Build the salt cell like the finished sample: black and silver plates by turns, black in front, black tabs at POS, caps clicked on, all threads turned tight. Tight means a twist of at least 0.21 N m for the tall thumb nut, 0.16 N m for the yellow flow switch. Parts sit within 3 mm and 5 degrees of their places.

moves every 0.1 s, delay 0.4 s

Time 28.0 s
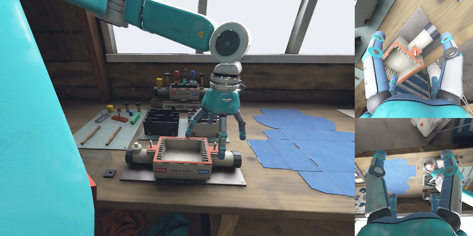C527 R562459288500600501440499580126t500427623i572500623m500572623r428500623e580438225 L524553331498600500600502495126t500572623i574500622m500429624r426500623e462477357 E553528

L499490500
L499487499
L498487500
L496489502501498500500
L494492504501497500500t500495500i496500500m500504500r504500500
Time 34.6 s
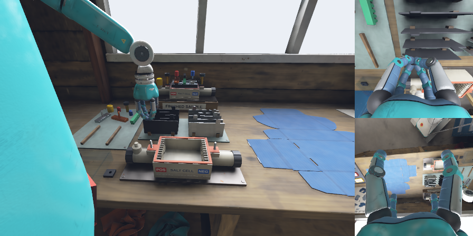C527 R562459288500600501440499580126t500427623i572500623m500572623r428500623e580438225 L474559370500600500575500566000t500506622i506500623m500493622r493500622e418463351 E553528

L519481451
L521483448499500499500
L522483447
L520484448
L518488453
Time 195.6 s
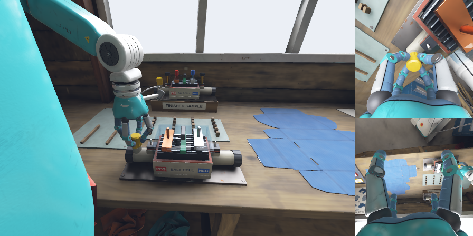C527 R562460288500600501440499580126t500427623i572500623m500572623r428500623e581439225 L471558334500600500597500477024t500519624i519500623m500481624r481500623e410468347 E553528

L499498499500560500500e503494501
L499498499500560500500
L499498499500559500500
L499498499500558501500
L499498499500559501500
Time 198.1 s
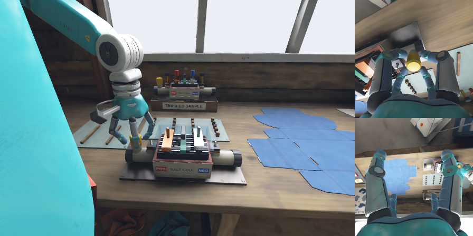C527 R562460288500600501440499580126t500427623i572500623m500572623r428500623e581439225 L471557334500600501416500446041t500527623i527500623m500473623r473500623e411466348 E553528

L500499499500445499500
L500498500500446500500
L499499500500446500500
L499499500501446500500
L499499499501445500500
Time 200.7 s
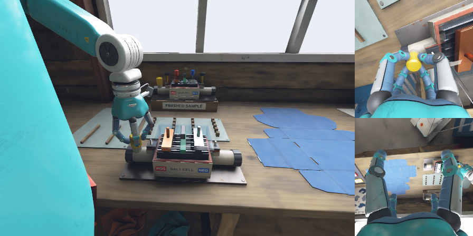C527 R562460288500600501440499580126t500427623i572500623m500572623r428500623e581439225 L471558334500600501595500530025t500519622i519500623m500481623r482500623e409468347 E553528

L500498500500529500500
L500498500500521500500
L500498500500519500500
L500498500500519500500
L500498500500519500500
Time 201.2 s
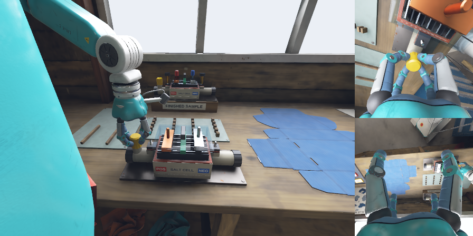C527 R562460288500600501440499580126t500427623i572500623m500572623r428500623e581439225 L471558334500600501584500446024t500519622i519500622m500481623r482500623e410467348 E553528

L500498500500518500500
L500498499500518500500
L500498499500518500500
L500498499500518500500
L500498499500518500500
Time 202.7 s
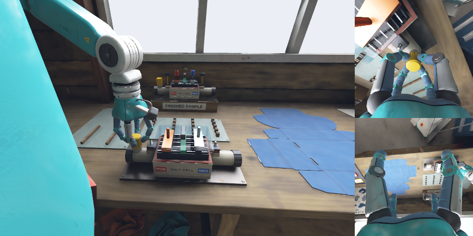C527 R562460288500600501440499580126t500427623i572500623m500572623r428500623e581439225 L471558334500600501503501400024t500519622i519500622m500481623r482500623e410467348 E553528

Lt500490495i485500493m500516492r517500492
Lt500498499i497500499m500503499r503500499
Lt500501500i501500500m500499500r499500500
Lt500502500i502500500m500498500r498500500
Lt500503500i503500500m500497500r497500500
L499499500t500506500i505500500m500495500r493500500
Li505500500m500495500r493500499
Lr495500499
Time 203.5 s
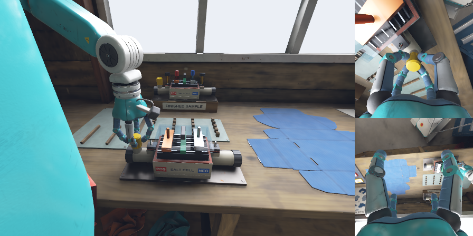C527 R562460288500600501440499580126t500427623i572500623m500572623r428500623e581439225 L471558334500600501510501400028t500521622i521500623m500479623r479500624e410467348 E553528

Lt500502501r498500500
hold
L500495499i501500500
L500488499
L498481503500498500500
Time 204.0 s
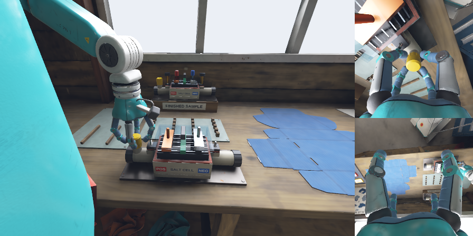C527 R562460288500600501440499580126t500427623i572500623m500572623r428500623e581439225 L471558334500600501510501400040t500527623i526500623m500474623r473500623e410467348 E553528

L494476513500492500500
L489479525500484500500t500499500r501500500
L483490539500475500500
L479499551500468499500
L477502557500464499500
L476502558500463500500
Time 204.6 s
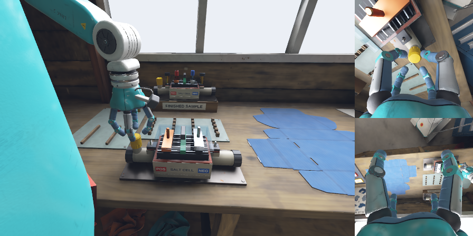C527 R562460288500600501440499580126t500427623i572500623m500572623r428500623e581439225 L469550338500600501518501402041t500527623i527500623m500473623r472500623e408456344 E553528

L476503557500463500500
L476503557500464500500
L476503558500464500500
L476503559500463500500
L477503559500463500500
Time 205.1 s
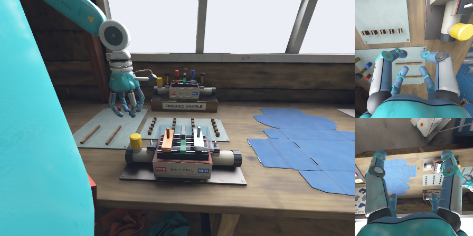C527 R562460288500600501440499580126t500427623i572500623m500572623r428500623e581439225 L458550366500600500573500431040t500526623i527500623m500473623r473500623e406452342 E553528

L477502558501464500500
L477502556501466501500
L479501550501469501500
L483501541501475500500
L487500531501481500500
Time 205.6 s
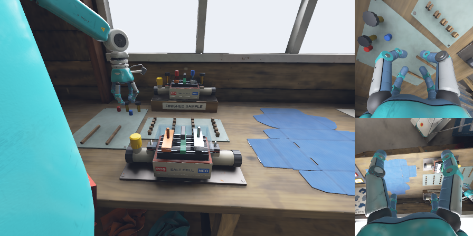C527 R562460288500600501440499580126t500427623i572500623m500572623r428500623e581439225 L445552398501600499600499494040t500526623i527500623m500473623r473500623e410464347 E553528

L492500519500488501500
L495499511500493501500
hold
L498499501
hold
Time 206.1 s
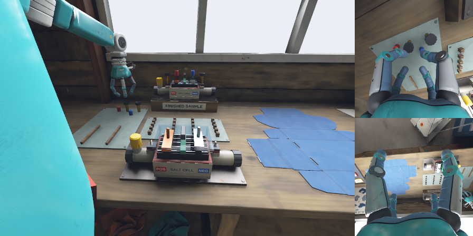C527 R562460288500600501440499580126t500427623i572500623m500572623r428500623e581439225 L437554419501600500592499539040t500526623i527500623m500473623r473500623e420477353 E553528

hold
hold
hold
R499502499e500505500 L499502500e500502500
R499509499e501511501 L500509500e499509500
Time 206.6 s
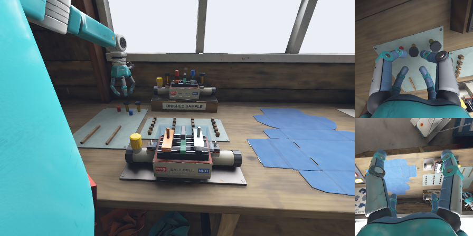C527 R562460288500600501440499580126t500427623i572500623m500572623r428500623e581439225 L435554422500600499590500545040t500526623i527500623m500473623r473500623e424480354 E553528

R500514500e501515501 L501513499e499516500
R500512500e501513500 L500512499e498515499
Re500507500 Le499509500
hold
hold
hold
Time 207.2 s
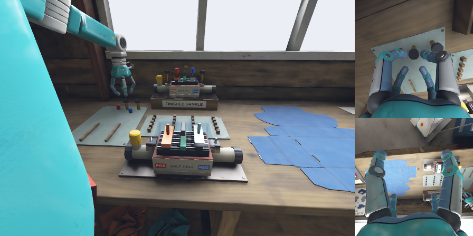C527 R562461288500600501440499580126t500427623i572500623m500572623r428500623e581439225 L435554422500600500590500545040t500526623i527500623m500473623r473500623e424480354 E553528

hold
L499504499501499500500
L498508499
L498510499
L499511499
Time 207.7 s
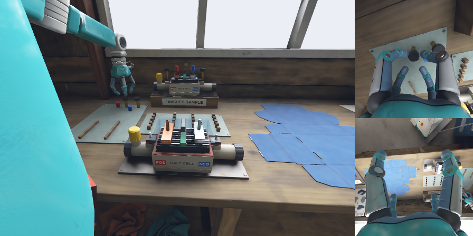C527 R562460288500600501440499580126t500427623i572500623m500572623r428500623e581439225 L435554422500600500590500545040t500526623i527500623m500473623r473500623e424480354 E553528

L500510500
L500507500
hold
hold
Lt500495500i497500500m500504500r504500500
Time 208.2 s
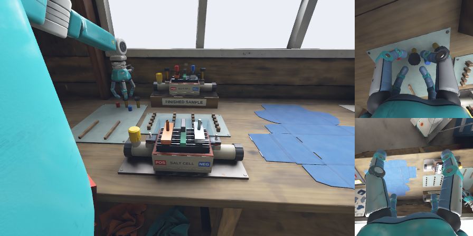C527 R562460288500600501440499580126t500427623i572500623m500572623r428500623e581439225 L435558422500600500589500545040t500526623i527500623m500473623r473500623e424483354 E553528

L499499500i496500500m500505500r505500500
Lt500495500m500505500r505500500
Lt500495500i496500500m500505500r505500500
Lt500495500i496500500m500505500r505500500
Lt500495500i496500500m500505500r505500500
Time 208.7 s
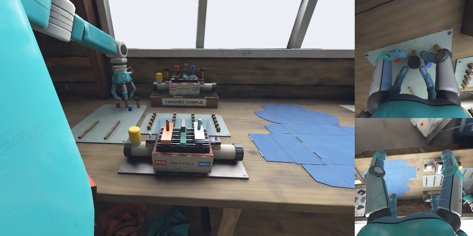C527 R562460288500600501440499580126t500427623i572500623m500572623r428500623e581439225 L435560422500600500589500545034t500523623i525500623m500476623r476500623e425485354 E553528

Lt500499500i496500501m500501500r501500500
Li496500500
Li495500500m500500499
Lt500497499i498500499m500503499r504500499
Lt500492496i492500496m500511495r512500495
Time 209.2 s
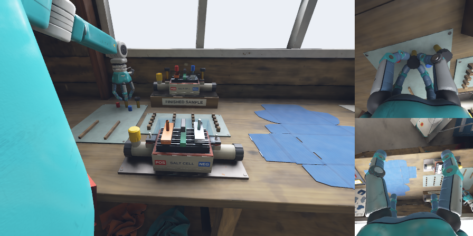C527 R562460288500600501440499580126t500427623i572500623m500572623r428500623e581439225 L435560422500600500589500545026t500519624i520500623m500480624r480500624e426485354 E553528

Lt500487494i485500492m500518492r518500491
Lt500487493i483500491m500519491r519500490
Lt500487494
Li483500491
Lm500519491r519500491
Lt500487493i482500491r519500490
L499497499t500486493m500520490r520500490
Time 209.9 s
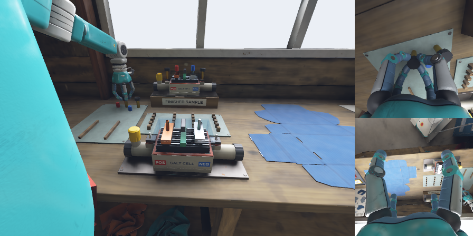C527 R562460288500600501440499580126t500427623i572500623m500572623r428500623e581439225 L435561422500600500589500545022t500517623i518500623m500481623r482500623e426485354 E553528

L499491499
L500484498500499500500i481500490
L504480492500495500500
L508481483500490500500
L514485470500482500500
L519489459500476500500
L523490452499471500500
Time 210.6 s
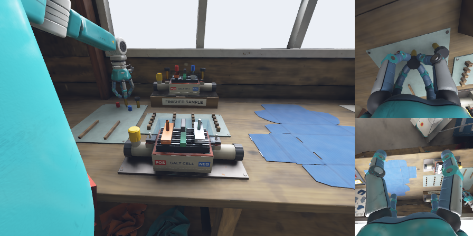C527 R562460288500600501440499580126t500427623i572500623m500572623r428500623e581439225 L436555421500600500588500548022t500517623i517500623m500481623r482500623e422480353 E553528

L526490448499468500500
L527490447499467500500
L527490446500467499500
L527490447500467499500
L527490447499468500500
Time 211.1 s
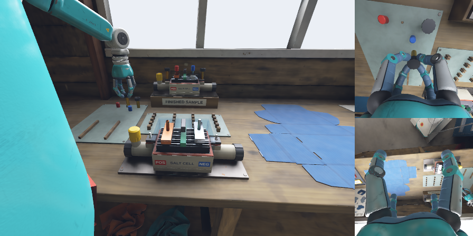C527 R562460288500600501440499580126t500427623i572500623m500572623r428500623e581439225 L447549400499600501558500582022t500517623i517500623m500481623r482500623e410462347 E553528

L527490448499468500500
L527490447500467500500
L527490448500467500500
L527490448500467500500
L526490450500468499500
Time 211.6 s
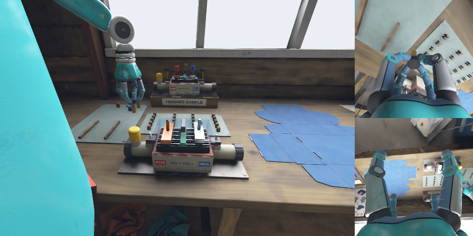C527 R562460288500600501440499580126t500427623i572500623m500572623r428500623e581439225 L460545374500600501507499600022t500517623i517500623m500481623r482500623e407453343 E553528

L523491454500471499500
L519493462499475500500
L516494470499480500500
L511495479500486500500
L506497487500492500500
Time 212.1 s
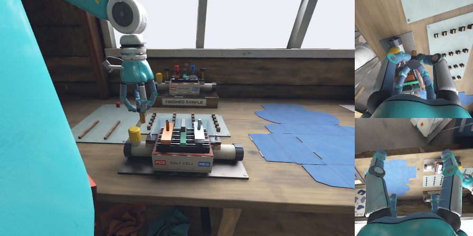C527 R562460288500600501440499580126t500427623i572500623m500572623r428500623e581439225 L476540343500600502445499584022t500517623i517500623m500481623r482500623e410456346 E553528

L503498493499496500500
L501498497
hold
hold
hold
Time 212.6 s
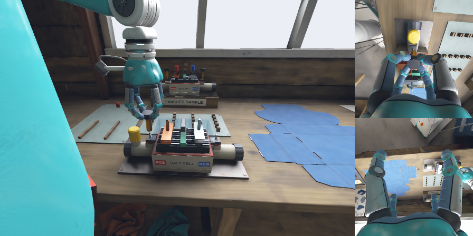C527 R562460288500600501440499580126t500427623i572500623m500572623r428500623e581439225 L481538333500600501428499569022t500517623i517500623m500481623r482500623e414463349 E553528

L499500500500500499500
L499501500
L499503499
L500504499
L500505500
L500506500
L499506499
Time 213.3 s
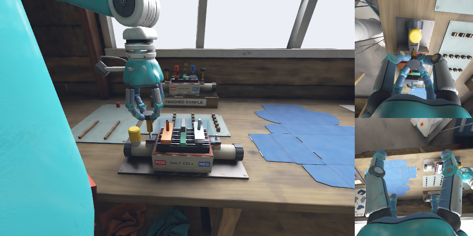C527 R562460288500600501440499580126t500427623i572500623m500572623r428500623e581439225 L481539333501600500427500569022t500517623i517500623m500481623r482500623e414464349 E553528

L499505499
L500502500
hold
hold
L501500499500514500500e503498501
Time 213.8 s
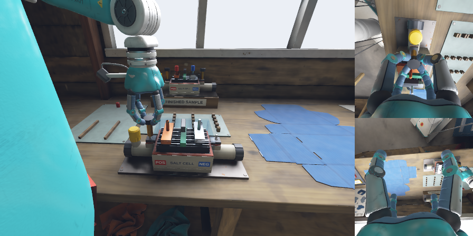C527 R562460288500600501440499580126t500427623i572500623m500572623r428500623e581439225 L481542333500600500427500569022t500517623i517500623m500481623r482500623e414466350 E553528

L501500499500530500500
L501500499500544499500
L500500499500553499500
L500500499500557500500
L500500499500558500500
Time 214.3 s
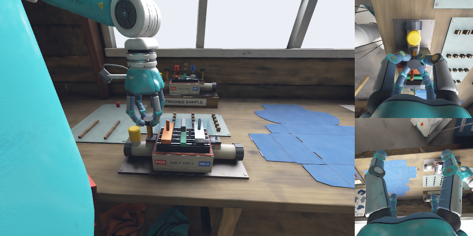C527 R562460288500600501440499580126t500427623i572500623m500572623r428500623e581439225 L481542333500600500438500578022t500517623i517500622m500482623r482500623e415465350 E553528

L500500499500558500500
L500500499501558500500
L500500499501558500500
L500500499500558500500
L499500499500558500500
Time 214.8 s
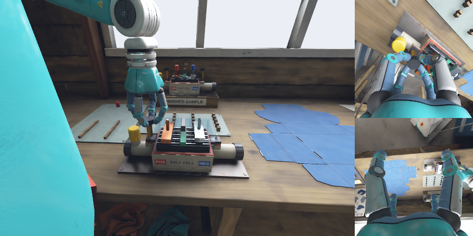C527 R562460288500600501440499580126t500427623i572500623m500572623r428500623e581439225 L481542333501600500541500591022t500517623i517500622m500481623r482500623e415465350 E553528

L499500499500558500500e502498500
L499500499500559500500
L499500499500558500500
L499500499500558500500
L499500500500558500500
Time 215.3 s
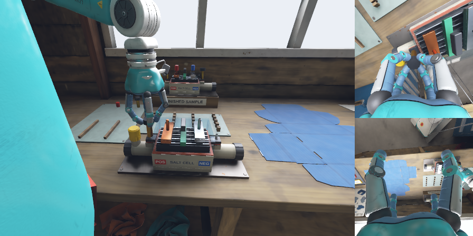C527 R562460288500600501440499580126t500427623i572500623m500572623r428500623e581439225 L482542333501600501598499518022t500517623i517500622m500481623r482500623e415465350 E553528

L499500500500558500500
L499500500501558500500e501496501
L499500500501558500500
L499500500500558501500
L499500500500557501500
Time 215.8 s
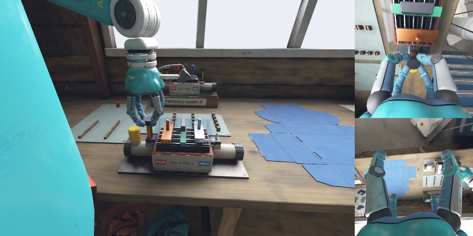C527 R562460288500600501440499580126t500427623i572500623m500572623r428500623e581439225 L482543333501600500563499422022t500517623i517500622m500481623r482500623e415464350 E553528

L500500501500557500500
L500500501500558500500i482500491m499519490r521500489
L500500501500557500500
L500500500501557500500
L500500500501556500500t500489495i486500493m499515493r516500492
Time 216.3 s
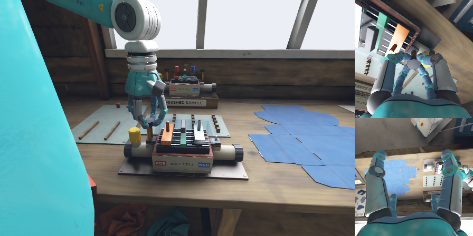C527 R562461288500600501440499580126t500427623i572500623m500572623r428500623e582440225 L481544333501600500451500413022t500517623i517500622m500482623r482500623e416464350 E553528

L500500500500548500500t500496498i495500498m500505498r506500498
L500500500500537500500t500501500i501500500m500499500r499500500
L500500500500521500500t500502500i502500500m500498500r498500500
Lt500503500i503500500m500497500r497500500
Lt500504500i504500500m500496500r496500500
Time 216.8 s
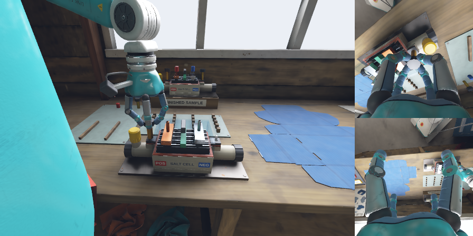C527 R562461288500600501440499580126t500427623i572500623m500572623r428500623e582440225 L481544333501600501401501488022t500517623i518500623m500481623r482500623e416464350 E553528

L500499500t500507500i507500500m500495500r494500500
Lt500505500i505500500
Lr497500500
L499498499500498500500
L499498499500485500500m500499500
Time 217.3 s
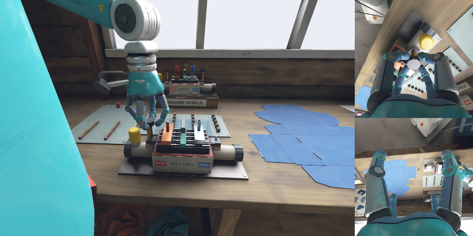C527 R562461288500600501440499580126t500427623i572500623m500572623r428500623e582440225 L481544333501600500401501514033t500523623i523500623m500477623r477500623e416464350 E553528

L500499500500470500500
L500499500500456500500
L499499500500446500500e500497500
L499499499500442500500
L500498499500441500500
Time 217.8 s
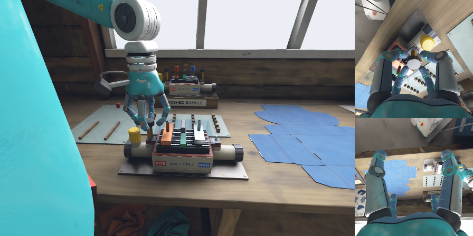C527 R562461288500600501440499580126t500427623i572500623m500572623r428500623e582440225 L481544333501600500400501499038t500526623i526500623m500474623r474500623e416464350 E553528

L500499499500440500500
L499499500500441499500
L499499500500441499500
L499499499500441500500
L500499499500441500500
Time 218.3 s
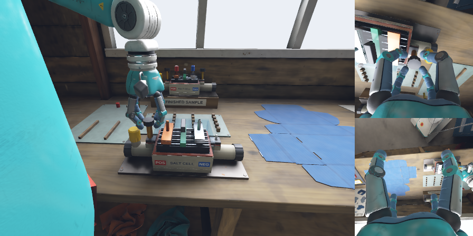C527 R562460288500600501440499580126t500427623i572500623m500572623r428500623e581439225 L482543333500600500449501414039t500526623i526500623m500474623r474500623e416464350 E553528

L500498500500441500500
L499499500500440499500
L499499499500441499500
L500498499500441500500
L500499499500441500500e502499501
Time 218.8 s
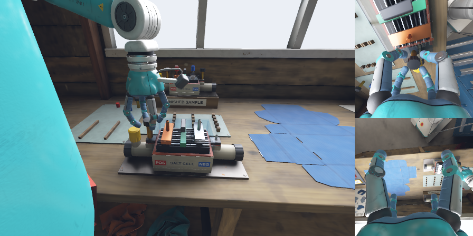C527 R562460288500600501440499580126t500427623i572500623m500572623r428500623e581439225 L482543333501600501555500416039t500526623i526500623m500474623r474500623e416465350 E553528

L500499500500441500500
L499499500500441500500
L499499499500441500500
L500499499500441499500
L500499499500441499500
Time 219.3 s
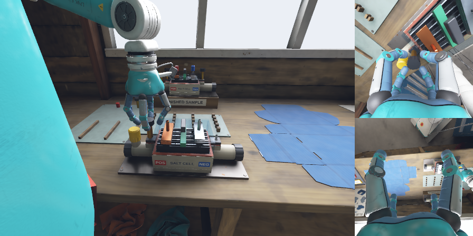C527 R562460288500600501440499580126t500427623i572500623m500572623r428500623e581439225 L481543333501600501599499512039t500526623i526500623m500474623r474500623e415465350 E553528

L499498500500441500500
L499498500500441500500
L500499500500441500500t500495500i497500500m500504500r505500500
L500499499500441500500t500494500i496500500m500505500r506500500
L499499499500443500500t500494499i496500500
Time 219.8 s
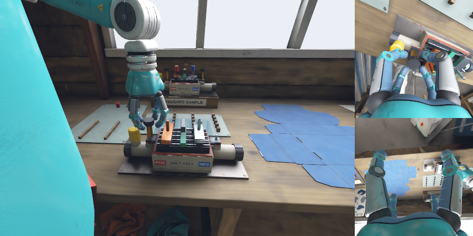C527 R562460288500600501440499580126t500427623i572500623m500572623r428500623e581439225 L482543333501600501533499594039t500526623i526500623m500474623r474500623e415466350 E553528

L499499500500451499500t500494499i496500500m500505500r506500499e500499499
L500499500500465499500t500495500i496500500m500505500r506500500
L500498499500493500500t500501500i496500500m500505500r505500500
L500499499500522500500t500499500i499500500m500501500r501500500
L499499499500543500500t500494497i494500497m500507497r507500496
